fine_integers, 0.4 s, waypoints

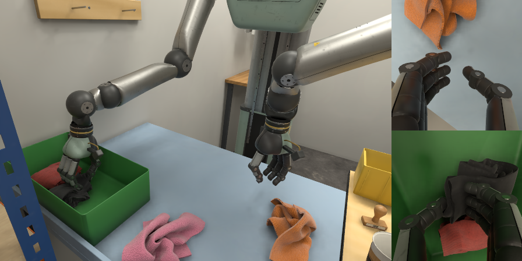R 614 -317 38, 17 0 -98, 98 0 17, 25, tips 0 -22 145, 23 20 146, 0 20 147, -23 20 147. L 350 153 109, 0 0 -100, 80 -60 0, 18, tips 0 18 145, 23 -17 147, 0 -17 146, -23 -17 147. Base. Camera 922 271 506, -76 -47 -44, -55 83 5
61371,-31687,3815,21321,21262,1817,2524,0,-2246,14521,2303,1961,14621,0,2047,14663,-2303,1996,14688,34980,15346,10852,-28097,-14024,-94,1811,0,1847,14517,2303,-1724,14664,0,-1734,14628,-2303,-1742,14690,0,0,0

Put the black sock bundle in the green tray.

59594,-31450,4163,21788,21738,921,2445,0,-2232,14538,2303,1982,14680,0,2002,14657,-2303,2061,14654,34982,15358,10848,-28107,-14028,-113,1797,0,1868,14480,2303,-1722,14666,0,-1721,14631,-2303,-1744,14696,9,-8,-1
